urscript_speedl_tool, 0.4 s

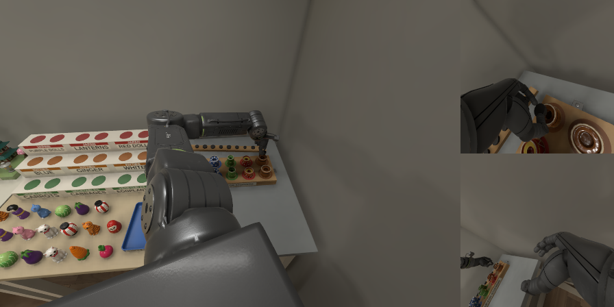R 242 478 5, -42 14 90, 89 25 38, 55, tips 12 6 104, 20 73 106, 6 73 105, -9 34 55, -18 32 50. L 144 538 567, 3 98 -17, -41 -14 -90, 10, tips 14 -24 91, 15 -55 91, 5 -38 53, -9 -35 47, -18 -35 43. Base. Head 69 44. Camera 626, 0 69 72, 100 0 0

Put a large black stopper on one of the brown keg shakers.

speedl(in_tool([0.000, 0.000, 0.000, 0.00, 0.00, 0.00]), a=5) # right
rq_move(82) # right
set_thumb([0.000, 0.000, 0.000]) # right
set_index([0.000, 0.000, 0.000]) # right
set_middle([0.000, 0.000, 0.000]) # right
set_ring([0.000, 0.000, 0.000]) # right
set_little([0.000, 0.000, 0.000]) # right
speedl(in_tool([-0.004, -0.004, 0.042, 0.00, 0.02, 0.00]), a=5) # left
rq_move(255) # left
set_thumb([0.000, 0.000, 0.000]) # left
set_index([0.000, 0.000, 0.000]) # left
set_middle([0.000, 0.000, 0.000]) # left
set_ring([0.000, 0.000, 0.000]) # left
set_little([0.000, 0.000, 0.000]) # left
set_base([0.000, 0.000, 0.000])
set_head([0.00, 0.00])
